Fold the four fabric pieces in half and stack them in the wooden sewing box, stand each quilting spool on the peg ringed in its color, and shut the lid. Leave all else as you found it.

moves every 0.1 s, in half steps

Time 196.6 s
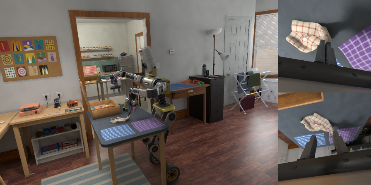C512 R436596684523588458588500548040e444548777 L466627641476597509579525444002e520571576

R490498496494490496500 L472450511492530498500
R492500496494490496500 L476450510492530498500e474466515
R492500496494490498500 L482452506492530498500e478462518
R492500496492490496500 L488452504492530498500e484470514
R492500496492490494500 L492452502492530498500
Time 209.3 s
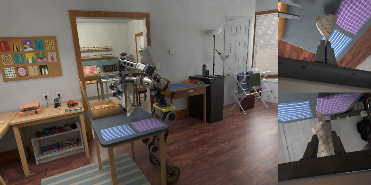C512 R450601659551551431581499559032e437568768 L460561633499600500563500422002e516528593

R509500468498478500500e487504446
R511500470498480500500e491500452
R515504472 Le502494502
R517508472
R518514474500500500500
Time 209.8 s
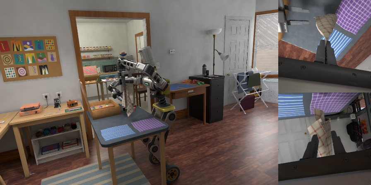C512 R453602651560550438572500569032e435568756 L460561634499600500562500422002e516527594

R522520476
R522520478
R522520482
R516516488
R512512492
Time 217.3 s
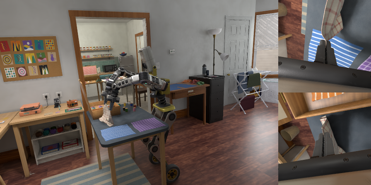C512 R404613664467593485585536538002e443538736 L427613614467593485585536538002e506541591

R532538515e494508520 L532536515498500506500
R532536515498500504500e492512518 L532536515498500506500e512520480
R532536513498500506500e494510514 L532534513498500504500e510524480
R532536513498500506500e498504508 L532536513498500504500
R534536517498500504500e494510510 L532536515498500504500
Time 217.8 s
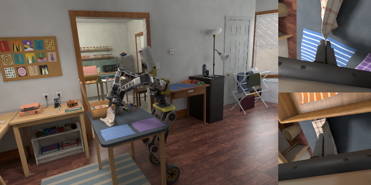C512 R413624668463591483583541537002e441540740 L436623617463591483583541537002e509545587

R534534515498500504500e490520514 L534534515498500504500e506518488
R534534515498500504500e492518510 L536534515498500504500e508530482
R534532515498500504500e496512504 L536534515500500504500e506528484
R536532517500500504500e492518506 L534532515500500504500
R536534517e488530510 L536532517498500504500
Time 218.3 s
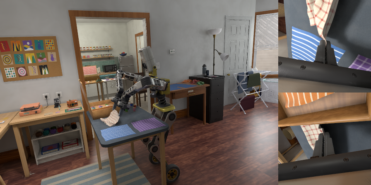C512 R423633672459590482582545537002e439544743 L445633622459590482582545537002e511550584

R536532515498500502500e490528508 L536532517
R536530517498500504500 L538530517498500502500
R538528517 L540530517e500528492
R540526517500500502500 L540526517500500502500e508540484
R540524517498500504500 L538524517498500504500
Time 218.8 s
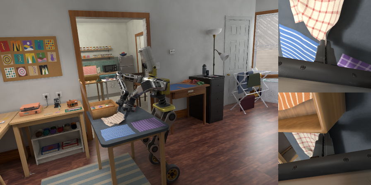C512 R433641677457588480580547536002e437550743 L456641626457588481581547536002e511557582

R536520517498500504500 L536520515498500504500
R534516517500500504500 L534516515498500504500
R526512512 L528512511
R518508508498500502500 L520508508498500502500
R510504504
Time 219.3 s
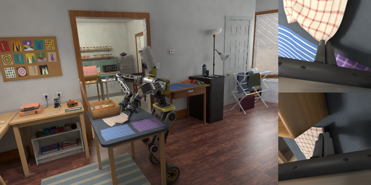C512 R441644680455587479579550535002e436554742 L463644630455587479579550535002e510562581

R504502502 L502502502
hold
hold
R502500502 L504500502
R506500504502500498500 L508500504502500498500
R514500506502500496500 L514500506502500496500
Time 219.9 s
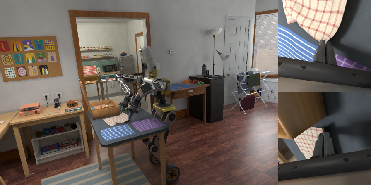C512 R441645681455587480579549536002e436554742 L464644630455587480580549535002e510562581

R520500508502500494500 L520500508502500494500
R522500510504502494500 L522500508504500494500
R522500510504500494500 L522500508504500494500
R522500510504500492500e502492498 L522502508504500492500
R520500510504500492500e502492498 L522502510502500492500
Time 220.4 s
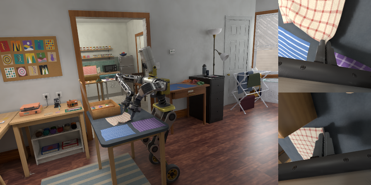C512 R447644683461590483582543537002e436553742 L470644633461590483583543537002e511562581

R522502510504500492500e502496498 L522502510502500494500
R522502510502500494500 L520500508504500494500
R516500506502500496500 L516500506
R508500504502500496500 L510500504502500496500
R504500502
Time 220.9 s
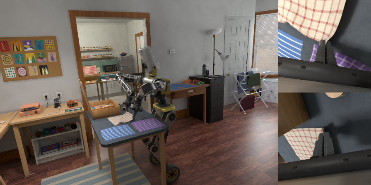C512 R452645685465592485584538538002e436553742 L475645635465592485584538538002e512562581

L500500500
hold
hold
R500500500500500500538 L500500500500500500538
hold
hold
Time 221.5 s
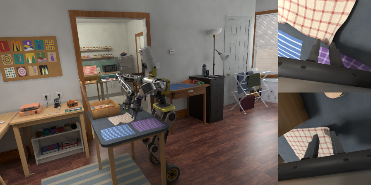C512 R452645686466593485585537538040e436553742 L475645635466593486585537538038e512562581

hold
hold
hold
R502496500 L502498502
R504490502 L504492502
R506484502 L506482502
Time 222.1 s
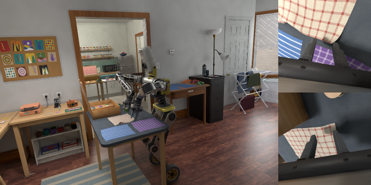C512 R453644686466593485585537538040e437552743 L475644635466593486585537538040e512562581

R508478502 L508476504
R506476502 L506476504500500498500
R500480500502500496500 L500480502500500496500
R494478494506500488500 L490478500502500490500
R486468488508502482500 L480468500506498482500e504464506
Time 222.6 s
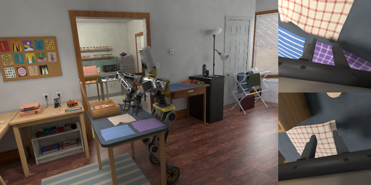C512 R453638686470594487586533539040e438548745 L475638636469594486586534538040e513557581

R478462482508502480500 L472462499508498480500
R474464480508500480500 L466466497508500480500
R470470475506500480500 L460472493510500480500
R463478473506500480500 L456476491510500480500
R455484471508500480500 L448482487508500482500
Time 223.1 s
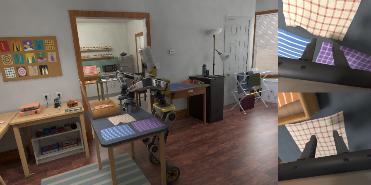C512 R445629680488599494591513540040e439545748 L466629634488599495590513541040e513551582

R447486467508500482500e497512474 L438486483506500482500
R451490469506500486500 L444490483506500486500
R464494479504500492500 L460494487504500492500
R480498488502500496500 L478498492502500496500
R492500496
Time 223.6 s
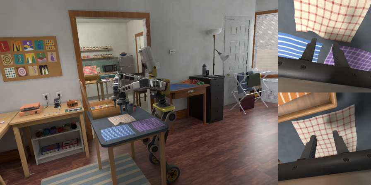C512 R434626673500600500592500540040e438549741 L453626631500600500591500541040e507553586

L498500500
hold
hold
R498506500500498500510 L500508500500500500510
R498514498 L500516502e494500504
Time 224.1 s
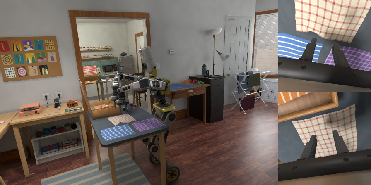C512 R434627673500600500591500541045e438549741 L453627631499600500591501541050e507554586

R500528498 L500528502500498500500
R500540500500498500500 L500538502
R500546500 L502544502500498498500
R498544498500498500500 L500544504
R498542500500498500500 L500544504500498500500
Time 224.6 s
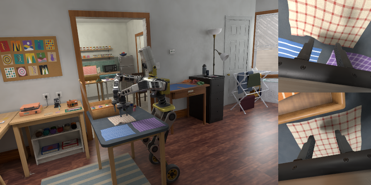C512 R434637672500600500591500542050e436555739 L453637632500600500591500542050e504558587

R498542500500498502500 L502544504
R500544498500496502500 L502544504500498500500
R500542498 L500542504e488516508
R498532500 L500530502500498500500
R498518500 L500518502
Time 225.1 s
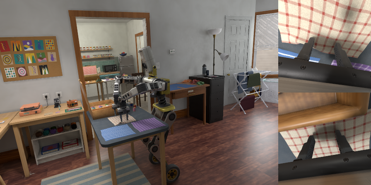C512 R434648672500600500590500544050e436561737 L453648632501600500590499544050e501563588

R500508500
L500502500
hold
hold
R500502500 L500504500
R500508500 L500510500
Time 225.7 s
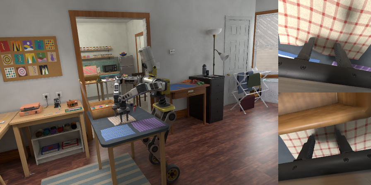C512 R434649672499600500590500544050e435562736 L453650633500600500590500544050e501564588

R500512500 L502512500
R500510498 L502510500
R500508498 L500508500
R500508500
hold
R500506500
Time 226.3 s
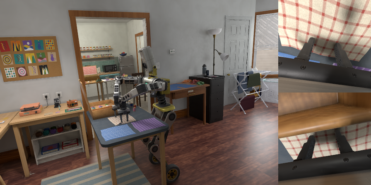C512 R434651672500600500590500544050e435563736 L453651633500600500590500544050e501565589

L500506500
hold
R500504498
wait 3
R500504500498500500493 L500506500500500500494
hold
L500506500500500500494
R498506498
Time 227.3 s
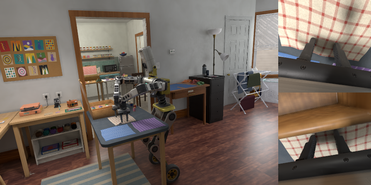C512 R434651672500600500590500544043e435563736 L453651633500600500590500544045e501565589

R498506498500500500495 L500506500500500500493
hold
R498504500
hold
R498504500500500500494 L500506498500500500494
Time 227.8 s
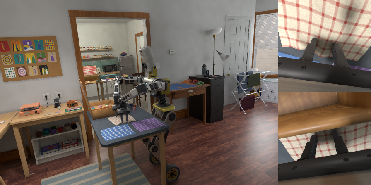C512 R434651672500600500590500544039e435563736 L453651633500600500590500544038e501565589

hold
R498506500
hold
R498506500500500500494 L500506498500500500494
hold
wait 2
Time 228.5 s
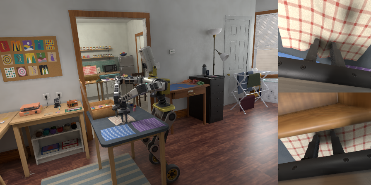C512 R434651672500600500590500544028e435563736 L453651633500600500590500544028e501565588

R500504500500500500493 L500506498500500498493
hold
R498506500
hold
R500506500500500500494 L500508498500500500495
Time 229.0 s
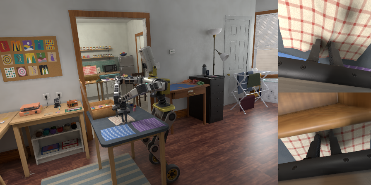C512 R434651672500600500590500544021e435563736 L453651633500600500590500544021e501565588

hold
hold
hold
R498504500500500500494 L502506500500500500493
hold
R498506500
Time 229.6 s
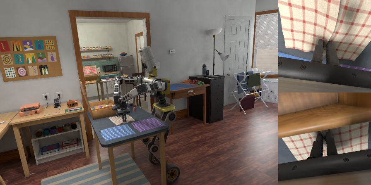C512 R434651672500600500590500544010e435563736 L453651633500600500590500544010e501565588

L500508498
R500504500500500500497 L500508498500500498497
hold
R498506500 L500506498500500500504
hold
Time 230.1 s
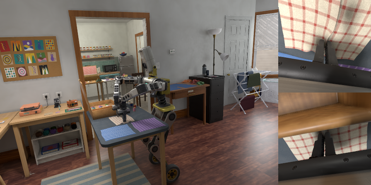C512 R434651672500600500590500544005e435563736 L453651633500600500590500544006e501565588

R498506500500500500495 L500506498500500500495
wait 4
R498504500
hold
hold
R498506500
hold
hold
R500494500 L500494498
R500478500 L500480498
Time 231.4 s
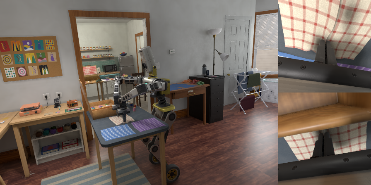C512 R434650672500600500590500544002e435563736 L453650633500600500590500544002e501565588

R500458498 L498460500
R500442498 L500444500
R500432500 L500432498
R500424500 L500424500
R502422500 L500420500498500498500e510460502
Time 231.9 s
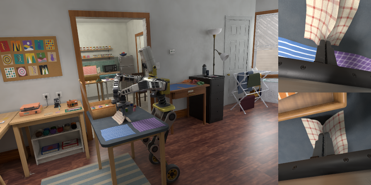C512 R434632672500600500590500544002e436554740 L453632632500600500590500544002e504557586

R500420500 L498420500e510458504
R494416502500498498500 L498416504500498500500e512458504
R490410502500494498500 L498410506500494498500e512458506
R484408504500492500500 L496408510500490498500e506460512
R478412506500488500500 L494412514502488496500e502462516
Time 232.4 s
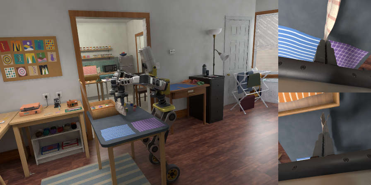C512 R431607673500600500587500549002e439544743 L452607634501600500587499549002e507546588

R476430506500486498500 L492430518502486496500
R474452505502484498500 L492452520502484496500
R470474505502482498500 L492474522502484496500
R470490505502482498500 L492490522504482496500
R468498507502480498500 L492498526504480496500
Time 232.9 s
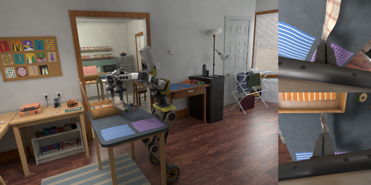C512 R423598674502600501578497562002e440542744 L450598640505600503578494562002e505540593

R464498509502478500500 L489498530504478494500
R460496511502476500500 L487498536506476494500
R460498511504474500500 L487498540506474494500
R458500511504472500500 L485498542508472494500e480494526
R458498511504472500500 L483498546508470494500
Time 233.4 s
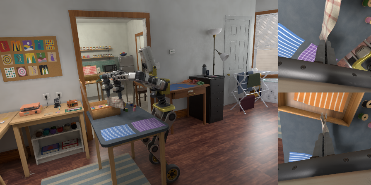C512 R412597677502600505560495580002e439544741 L446597651509599511560486579002e499540599

R458498511504472500500 L483498548508470496500
R458498511504470500500 L481500550510470496500
R458500511502470500500 L479500552510470494500
R458500509502470500500 L477500552510470494500
R460500511502470502500 L477500552510470496500e483500528
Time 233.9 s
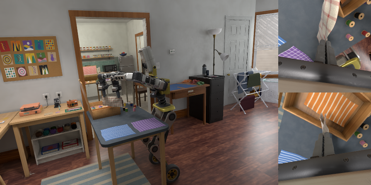C512 R401597680501600507538493592002e439547737 L441597664510597521536477590002e492541607

R462500511502470502500 L477500552512472498500
R464498511502472502500 L475500552512472498500
R464500509502472502500 L473500551510472498500
R464500509502472504500 L471500553510472500500
R466500509500470504500 L471502555512472500500e485502528
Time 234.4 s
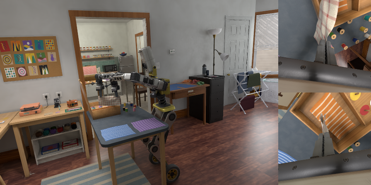C512 R390596683496600509509491599002e439549733 L433597680503594534508466594002e488543614

R466502509500468504500 L469502555512470500500e485502530
R466502511500468504500 L465502555512468500500e485504532
R468502511500470504500 L463504557512470502500e485508532
R468502513500470504500 L463504557512470502500e487506534
R470504513500472504500 L463504555514472504500e487504534
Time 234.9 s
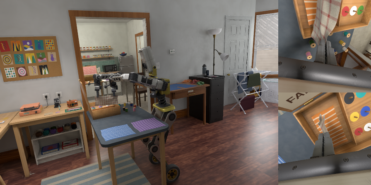C512 R381597687491599507479492598002e439551731 L423598696491590544481455588002e483544624

R474506517500476502500 L463504553514476504500
R476506522500480502500 L467504551512478504500
R478506524500482502500 L471506549512482504500
R481512528500486502500 L475512546512488504500
R483522530504490502500 L477522542512490504500
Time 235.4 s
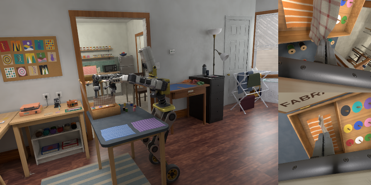C512 R375600693488599505463491593002e437553734 L415600709480583551469445578002e480548633

R483542530510494504500 L479544540510492506500
R483560530514494504500 L481562538510494506500e488536522
R485568528514496506500 L483568534510496504500e488542522
R488566526514498506500 L485564528508498504500
R492552518512498506500 L492550520506498504500
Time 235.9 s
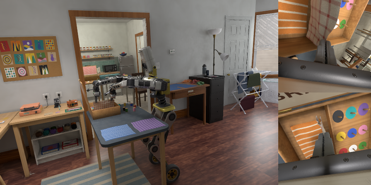C512 R371616701483597517460478589002e436559738 L410617718475578557468437571002e477559639

R496536510508498504500 L494534512504498502500
R498516506504500502500 L498518506
hold
L500500500
hold
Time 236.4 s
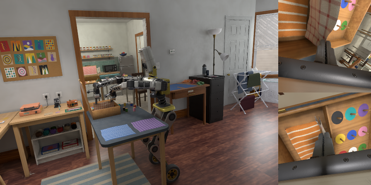C512 R370619702481596519461475588002e435561738 L410620720474577558468436570002e476562640

R500500500
hold
hold
hold
hold
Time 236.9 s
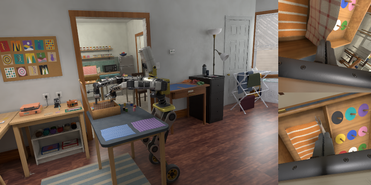C512 R370619702481596519461475588002e435561738 L410620720474577558468436570002e476562640

R500504498 L500504498
R502510496 L502510494
R504516492502500500500 L504516492498500498500
R506520488 L506520490
R508522486 L508522486496500498500
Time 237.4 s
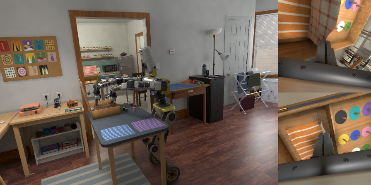C512 R371623700481596520461474588002e435563736 L411624718475578557468438571002e476563639

R508526484 L508524482494500496500
R508526482498500498500 L508526480490500496500
R508526480496500498500 L508526480488500496500
R508524478494500498500 L510522480488500496500
R510524478494500498500 L510522478488502494500e500492506
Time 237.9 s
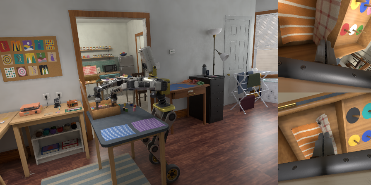C512 R374630694483597517461477589002e436567734 L414631712478584549465446577002e476563638

R510522478494500498500 L510522476486500494500e500490508
R510522476494498498500 L510522478486500494500
R510522476494500498500 L510520478486500494500
R510520474496500498500 L510520476486500494500
R510520474 L510518476486500494500
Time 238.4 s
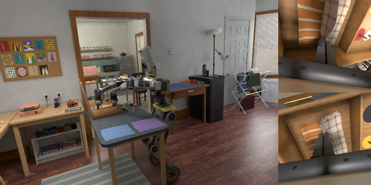C512 R377636688485598513460482590002e436570731 L416637706483591538463459583002e476562639

R510518476 L510518476488500494500e500508496
R510516478 L510516476490500496500e500508490
R508514480 L508512480492500496500
R506510484 L506508486494500498500
R504506490 L504506490
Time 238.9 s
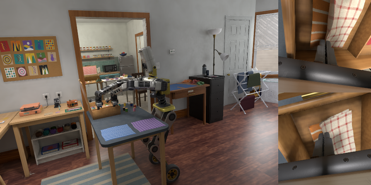C512 R379640682485598513460482590002e437573726 L419640701487594531462467586002e476563638

L502504494498500500500
hold
R500500500
hold
R500500500498500500532 L500500500500500500525
R498500502 L500500502
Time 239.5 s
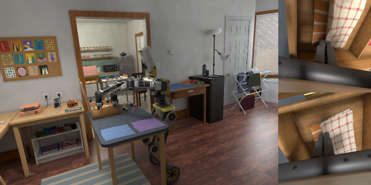C512 R379640682485598512460483590013e437573726 L419640700487594530462467586016e476563638

R498498504500500500500 L498498504
L498498504
R500498502 L500498502
R500492500 L502492498
R502482498 L502484494
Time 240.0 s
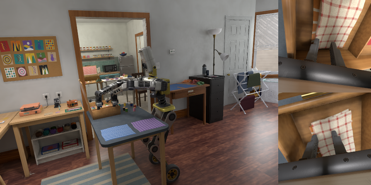C512 R379640683485598512460483590034e437572726 L419639700487595530462467586027e476563638

R504474496 L502474492
R506468496 L504468490
R504470498 L504470490
R504476498 L504476492
R502486498 L502488496
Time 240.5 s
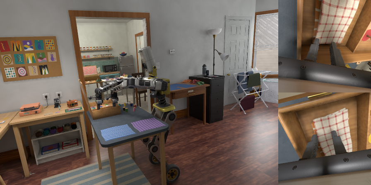C512 R380633682485598512460483590034e437568728 L420633698487594530462467586027e477558635

hold
hold
hold
R500484500498500498500 L502484498
R502466498496500496500 L502464496
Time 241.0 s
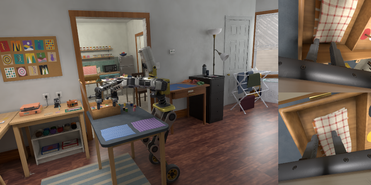C512 R380630681486598512460483590034e437567728 L420630698487594530462467586027e478557634

R504442496494502496500e502466500 L504442494500502498500e508464492
R506426492492504494500 L508428490500504498500e512456490
R510424490492504492500 L512424486498504498500
R514434490494506492500 L518434482498506498500
R516456490496510494500 L520456478498508498500
